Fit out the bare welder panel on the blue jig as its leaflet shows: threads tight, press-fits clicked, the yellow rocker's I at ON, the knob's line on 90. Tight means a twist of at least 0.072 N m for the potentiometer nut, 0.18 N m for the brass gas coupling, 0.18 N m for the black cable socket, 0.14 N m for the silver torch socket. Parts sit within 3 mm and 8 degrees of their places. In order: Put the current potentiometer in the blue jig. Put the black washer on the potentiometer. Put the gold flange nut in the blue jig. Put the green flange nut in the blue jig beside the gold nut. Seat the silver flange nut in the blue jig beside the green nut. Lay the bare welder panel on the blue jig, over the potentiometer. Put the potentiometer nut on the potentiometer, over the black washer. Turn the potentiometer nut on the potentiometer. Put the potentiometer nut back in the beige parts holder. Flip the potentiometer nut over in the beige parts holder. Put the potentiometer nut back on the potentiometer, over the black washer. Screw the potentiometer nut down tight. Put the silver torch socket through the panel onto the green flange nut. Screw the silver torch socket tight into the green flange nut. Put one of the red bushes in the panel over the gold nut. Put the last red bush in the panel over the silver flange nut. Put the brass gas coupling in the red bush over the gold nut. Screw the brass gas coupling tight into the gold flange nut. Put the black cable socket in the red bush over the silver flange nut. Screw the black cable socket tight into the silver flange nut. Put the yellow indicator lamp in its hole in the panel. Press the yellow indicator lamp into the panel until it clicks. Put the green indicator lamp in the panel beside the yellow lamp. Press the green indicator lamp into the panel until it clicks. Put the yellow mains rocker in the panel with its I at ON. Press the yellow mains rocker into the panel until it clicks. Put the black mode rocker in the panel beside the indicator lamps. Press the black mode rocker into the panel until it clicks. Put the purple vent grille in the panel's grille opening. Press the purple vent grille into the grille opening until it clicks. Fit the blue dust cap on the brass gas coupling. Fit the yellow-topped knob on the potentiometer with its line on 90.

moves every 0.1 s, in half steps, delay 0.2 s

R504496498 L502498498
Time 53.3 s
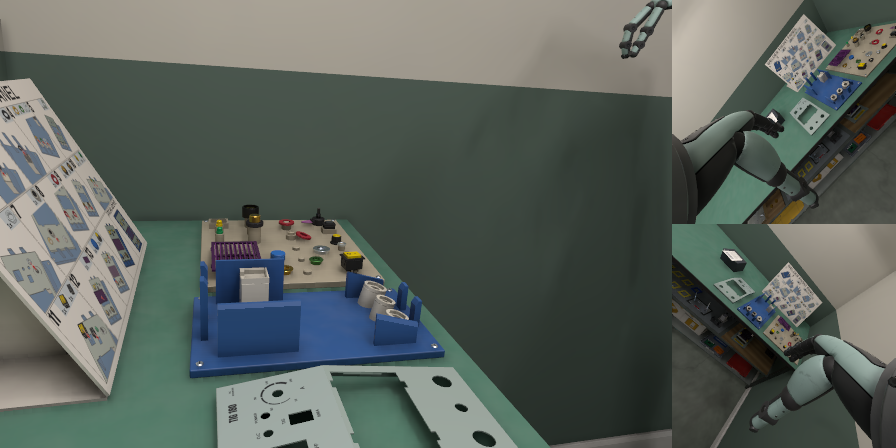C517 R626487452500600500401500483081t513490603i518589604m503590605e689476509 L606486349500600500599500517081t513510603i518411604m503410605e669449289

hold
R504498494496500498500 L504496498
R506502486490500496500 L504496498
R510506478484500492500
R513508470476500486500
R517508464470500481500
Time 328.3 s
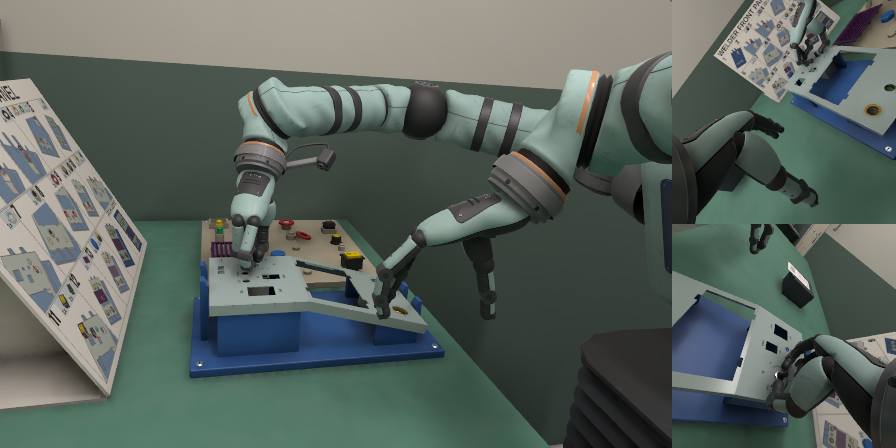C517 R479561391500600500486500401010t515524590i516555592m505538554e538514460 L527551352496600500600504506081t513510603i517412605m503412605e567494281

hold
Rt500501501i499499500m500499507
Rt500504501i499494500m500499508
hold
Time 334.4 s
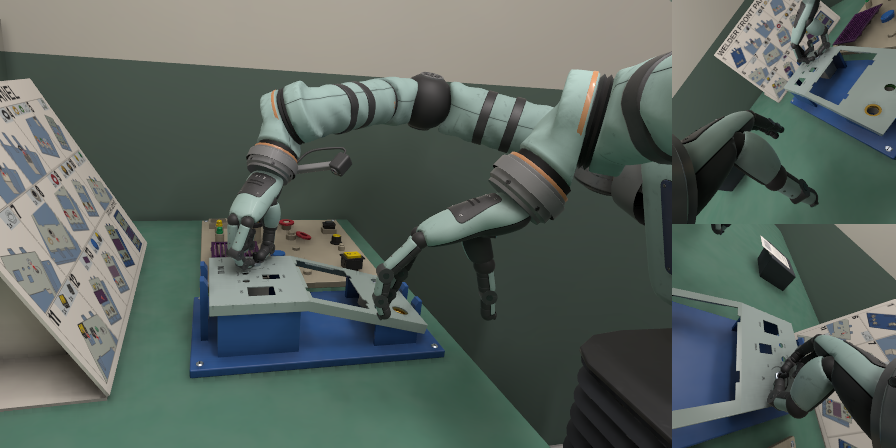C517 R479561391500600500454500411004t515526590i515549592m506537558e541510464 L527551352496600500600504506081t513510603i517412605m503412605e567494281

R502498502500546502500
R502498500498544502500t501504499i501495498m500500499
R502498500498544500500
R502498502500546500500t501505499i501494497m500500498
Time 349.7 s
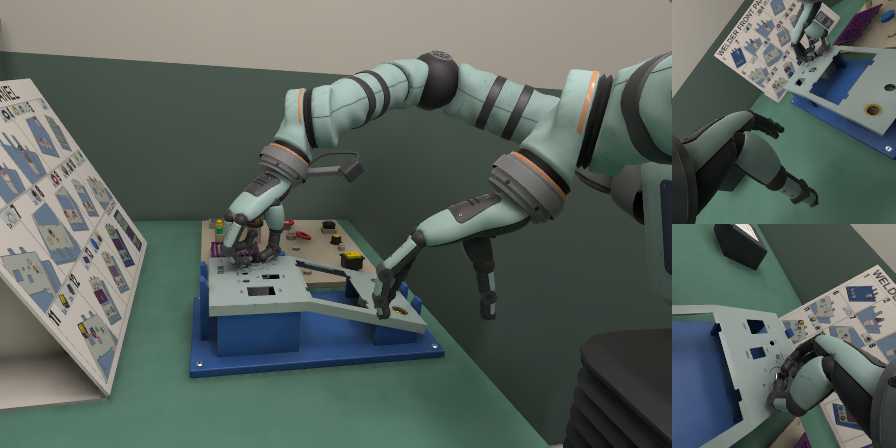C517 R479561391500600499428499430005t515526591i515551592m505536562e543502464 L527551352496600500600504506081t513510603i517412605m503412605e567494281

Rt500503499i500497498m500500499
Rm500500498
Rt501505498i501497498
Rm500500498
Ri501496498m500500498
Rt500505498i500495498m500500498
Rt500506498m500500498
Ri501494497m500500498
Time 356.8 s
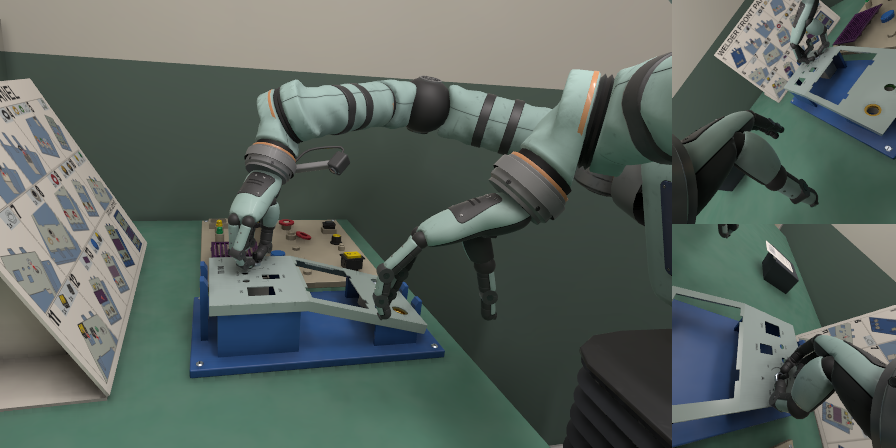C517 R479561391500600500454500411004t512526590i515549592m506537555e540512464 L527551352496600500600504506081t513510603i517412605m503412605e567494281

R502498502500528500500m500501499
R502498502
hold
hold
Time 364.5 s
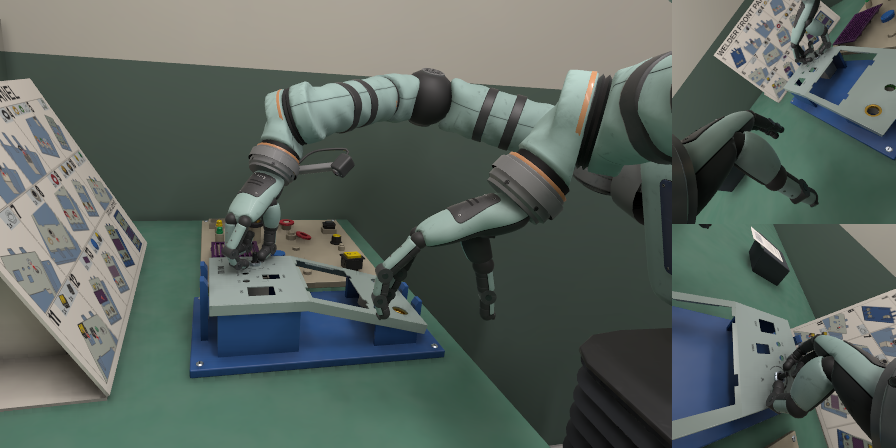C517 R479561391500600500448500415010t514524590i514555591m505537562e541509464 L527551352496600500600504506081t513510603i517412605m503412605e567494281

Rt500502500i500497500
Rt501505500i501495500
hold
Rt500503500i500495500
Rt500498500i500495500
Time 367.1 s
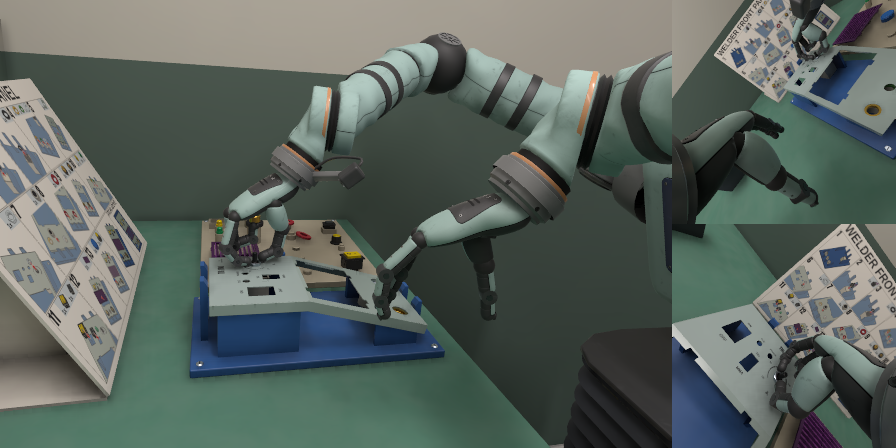C517 R479560392500600500406500466004t511526591i520548592m505538554e543495459 L527551352496600500600504506081t513510603i517412605m503412605e567494281

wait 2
Rt505509496
Rt502503499i499497498
Rt500499500i500501500
Rt500498500
Rt500497500i501502500
R502498500t500497500i501503500
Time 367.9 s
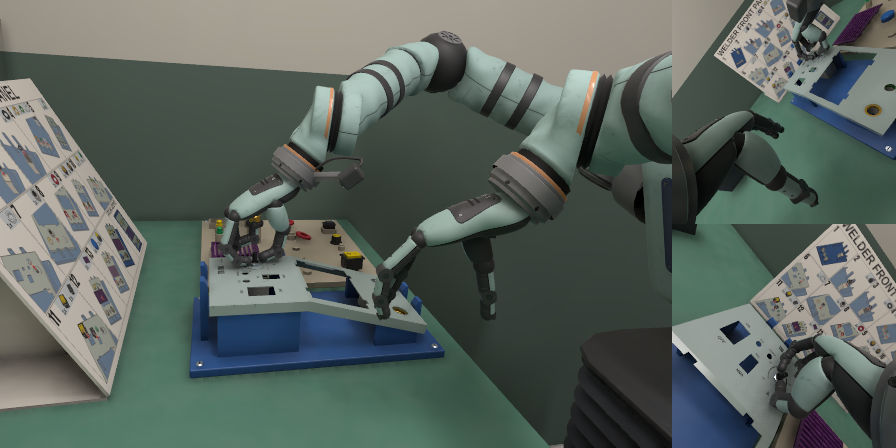C517 R479560392500600500405500468005t512526591i520549592m505538553e543495458 L527551352496600500600504506081t513510603i517412605m503412605e567494281

Rt500497500i499506500m500499503
Rt501500500i497505500m500500505
Rt502501500i495503500m500500505
Rm500500505
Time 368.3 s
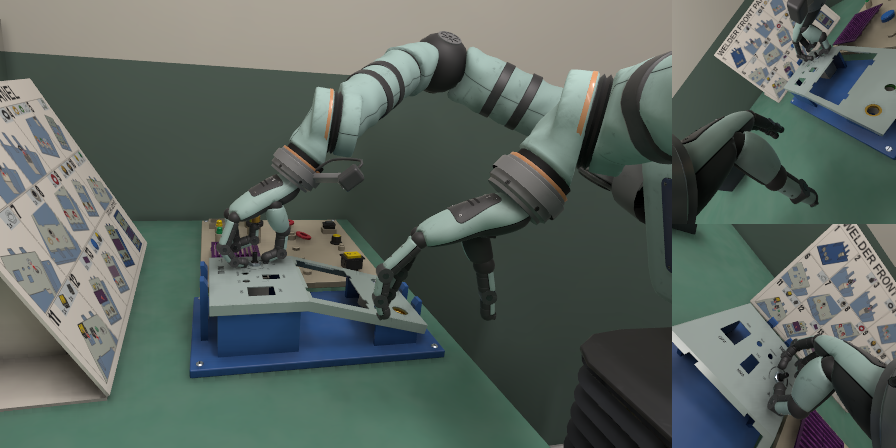C517 R479561392500600500405500468010t512522591i520553592m505537554e543495458 L527551352496600500600504506081t513510603i517412605m503412605e567494281

Rt502501500m500500504
Ri498500500m500499504
hold
hold
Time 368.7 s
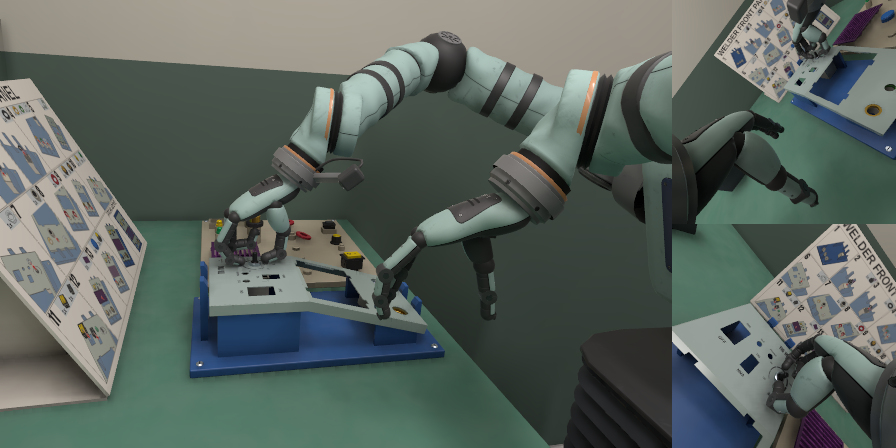C517 R479561392500600500405500468010t514524591i516555592m505537560e543495458 L527551352496600500600504506081t513510603i517412605m503412605e567494281

hold
R502492500
R502486500
R504480499
R504474501
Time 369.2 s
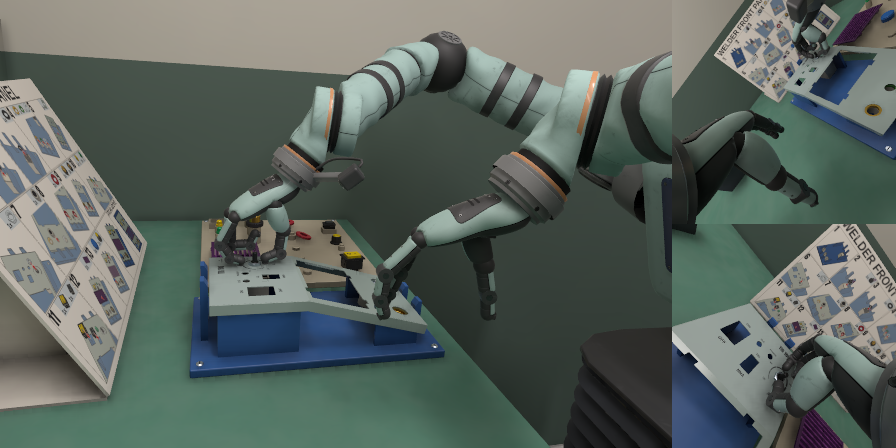C517 R479560392500600500405500468009t514524591i515555592m505536562e543495458 L527551352496600500600504506081t513510603i517412605m503412605e567494281

R502468502
R502466500
R502476500
hold
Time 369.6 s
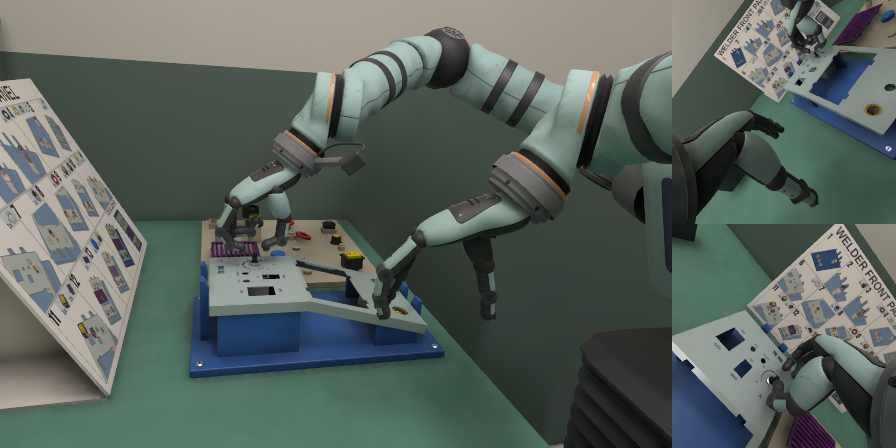C517 R479555392500600500405500468009t514524591i515555592m505536562e544493459 L527551352496600500600504506081t513510603i517412605m503412605e567494281

hold
hold
Rt500499501i500501501m500500501
Rt500494507i499508508m500501510
Rt500482513i500520513m499510527
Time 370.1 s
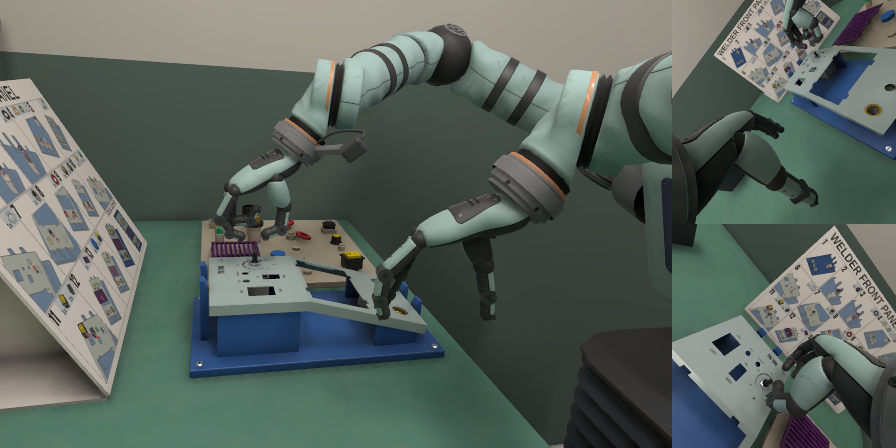C517 R479553392500600500405500468009t514524591i514555592m505536562e545492459 L527551352496600500600504506081t513510603i517412605m503412605e567494281

Rt501474512i503529510m499535539
Rt499473506i504523504m500547533
Ri505515500
Rt498490499i504506499m501525503
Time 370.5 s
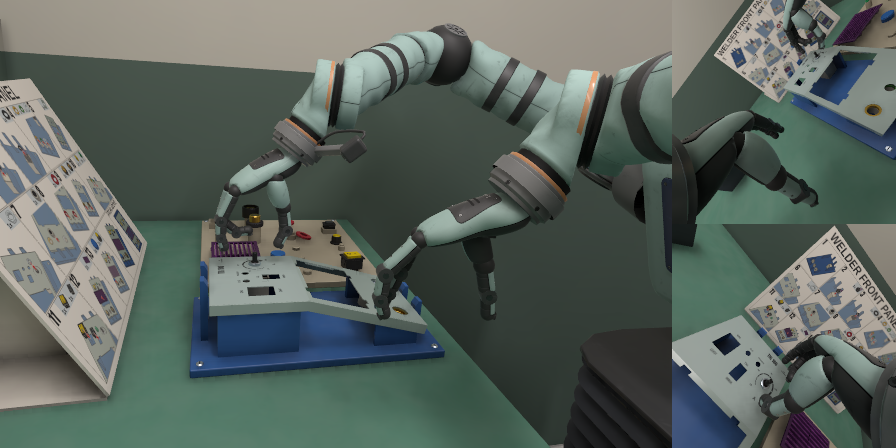C517 R479553392500600500405500468050t515504604i515579605m504553597e545492459 L527551352496600500600504506081t513510603i517412605m503412605e567494281

Rt499495499m501512499
hold
hold
hold
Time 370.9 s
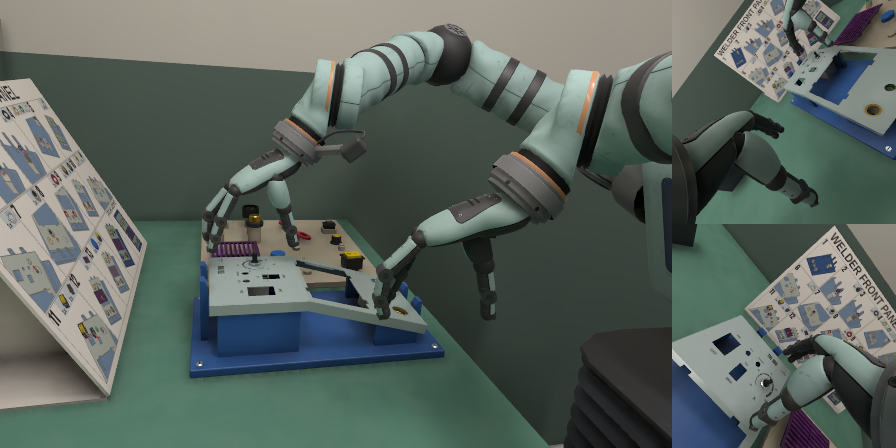C517 R479553392500600500405500468081t513490603i520589604m505588605e545492459 L527551352496600500600504506081t513510603i517412605m503412605e567494281

R497498527500496500500t500509501i500491501m500494500e502504512 L507494472500504498500
R494500558500490500500t500515501i500485501m500489500 L509492443500506498500
R492502579500486500500t500515501i500485501m500488500 L511490432501508496500
R489502594500484500500t500513500i500487500m500488500 L511490432501508496500
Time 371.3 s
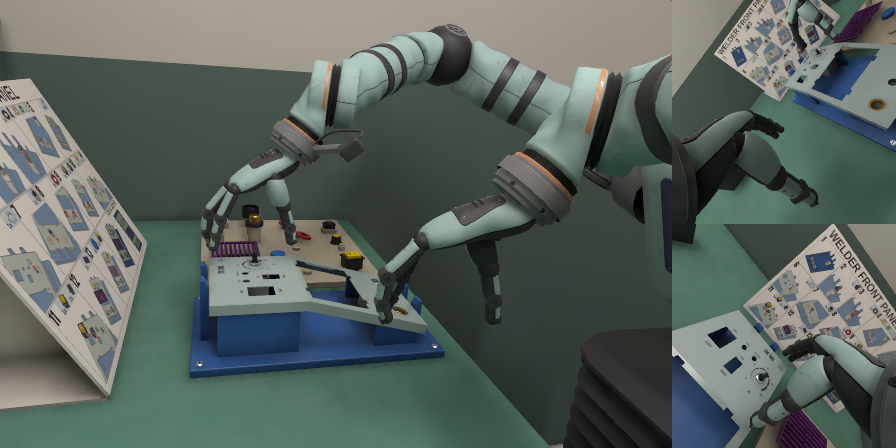C517 R478553396500600500406500466079t513494604i520584605m505586605e545492460 L527551347497600500600503504081t513510603i517412605m503412605e569495278

R486504601500484500500t500513500i500488500m500488500 L510492447499506496500
R484504603502484500500t500513500i500488500m500488500 L507494464500504498500
R485506605502484500500t500506500i500495500m500488500 L505496483
R486506603500482500500t500504500i500496500m500495500
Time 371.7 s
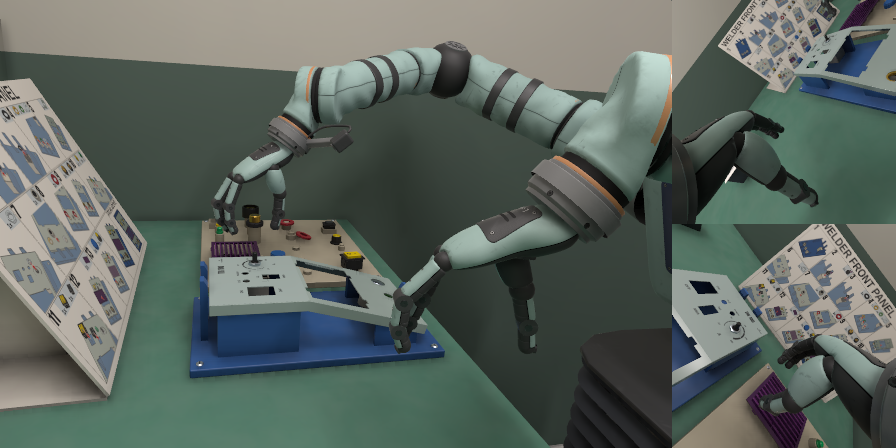C517 R475554417500600500411500455046t513511605i520567605m505571605e550497475 L529549335499600500600501499081t513510603i517412605m503412605e580498265

R486504601500482500500t500503500m500495500e516522527
R486504601502484500500i500497500m500499500e511522522 L502498500
R486502601502484500500t500501500i500499500m500498500e505528513
R487504598500484500500t500503500i500498500m500498500
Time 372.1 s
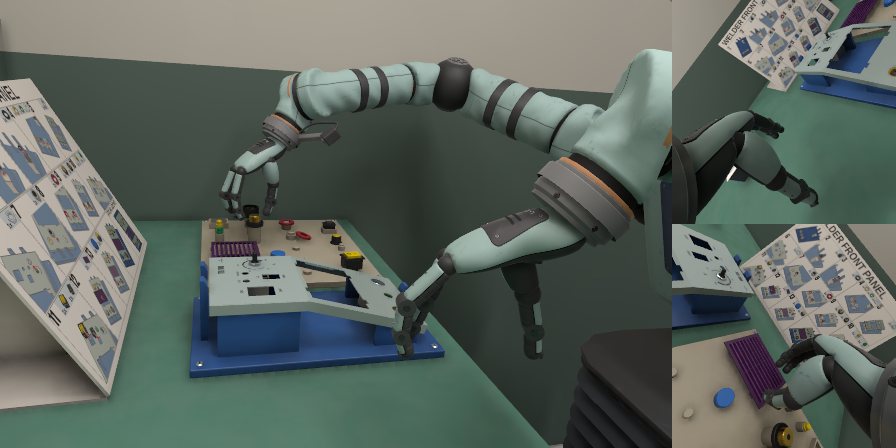C517 R472556437500600500417500444034t513516605i520562605m505563605e556503485 L529549333500600500600500498081t513510603i517412605m503412605e582498263

R489508586500484502500t500501500i500501500m500499500
R490512573502486502500
R493510548502492500500i500501500
R497506527502496500500
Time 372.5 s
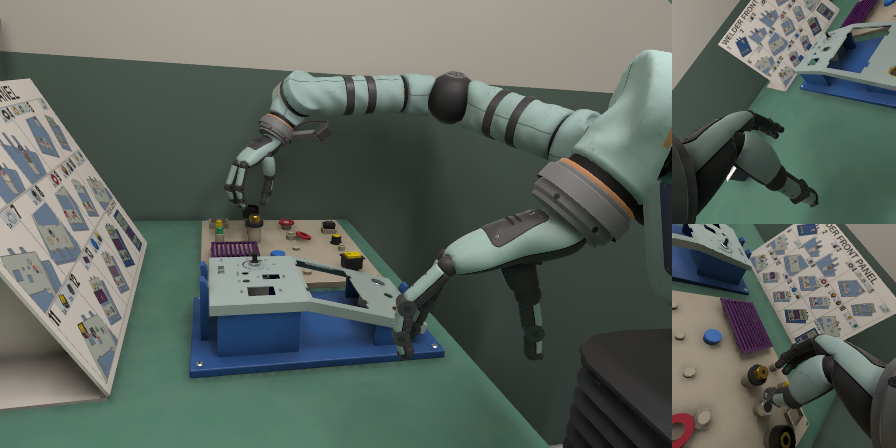C517 R468558460500600500425500434029t513519605i520560605m505561605e557509488 L529549333500600500600500498081t513510603i517412605m503412605e582498263

R501504514
R503500505500498500500
R502498502
hold
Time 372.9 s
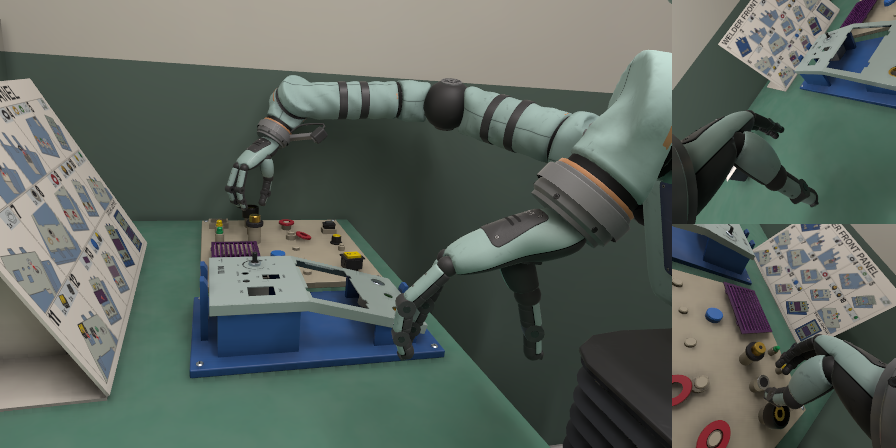C517 R467560466500600500428500431030t513519605i520561605m505561605e556512488 L529549333500600500600500498081t513510603i517412605m503412605e582498263

hold
hold
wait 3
R505510495
R508524490500500502500
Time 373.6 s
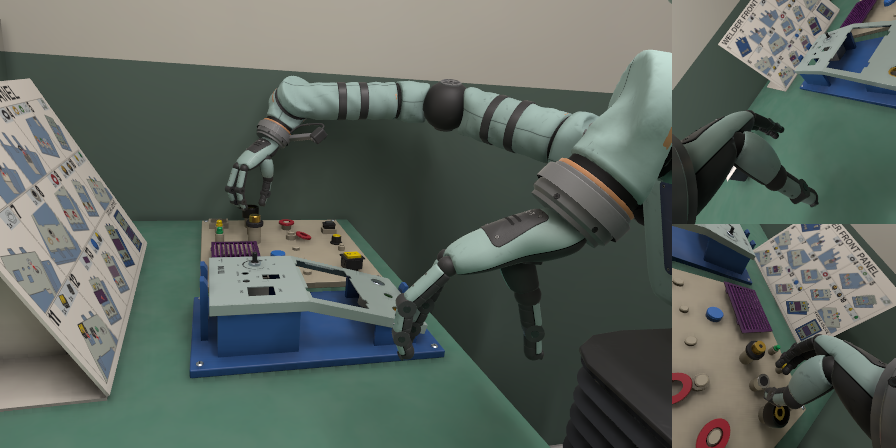C517 R467560467500600500428500431030t513519605i520561605m505561605e555513487 L529549333500600500600500498081t513510603i517412605m503412605e582498263

R507524493
R504518497
R502514500
R502508498
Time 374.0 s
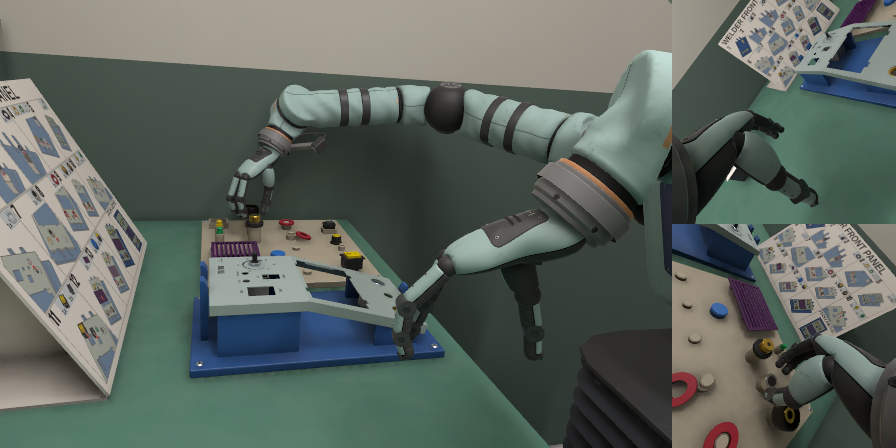C517 R468565466500600500428500431030t513519605i520561605m505561605e556514488 L529549333500600500600500498081t513510603i517412605m503412605e582498263

R504502497
R504498499
hold
hold
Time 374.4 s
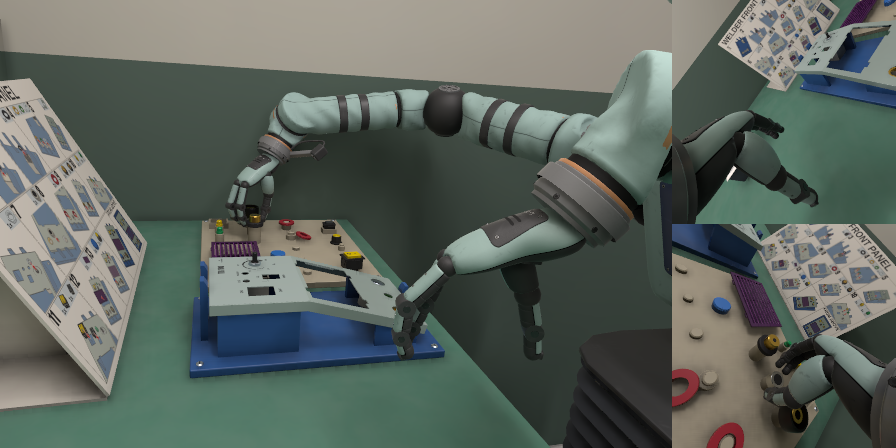C517 R468568465500600500428500431030t513519605i520561605m505561605e556515488 L529549333500600500600500498081t513510603i517412605m503412605e582498263

Rt500503500i500497500m500497500
Rt500505500i500495500m500495500
Ri500495500
Rt500505500i500495500m500495500
Rt499504500i500495500m500495500
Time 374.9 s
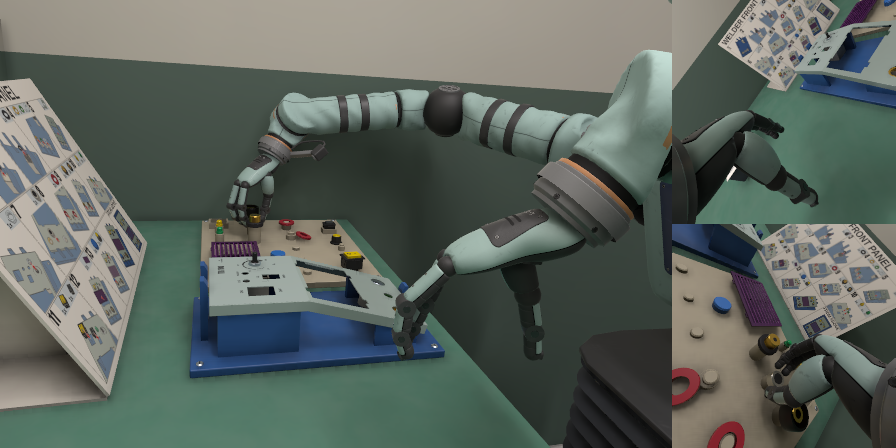C517 R468568466500600500428500431023t513522605i520558605m505558605e556515488 L529549333500600500600500498081t513510603i517412605m503412605e582498263

Rt499504500i500495500m500495500
Rt499500500i500494500m500499500
Rt500505498i500498499m500498499
Rt502513496i499496498m500495498
